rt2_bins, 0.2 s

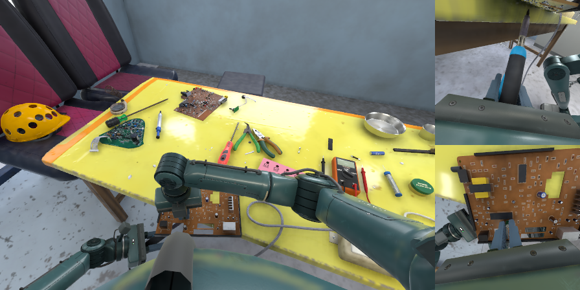R 380 38 624, 1 0 -100, -1 -100 0, 8. L 376 109 484, 16 -93 -34, -99 -16 -1, 26. Base. Head -10 45. Camera 110 -14 1165, 70 -12 -71, -17 -99 0

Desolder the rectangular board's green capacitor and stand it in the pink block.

0 128 128 128 128 128 128 255 128 128 128 128 128 128 254 128 128 128 128 128
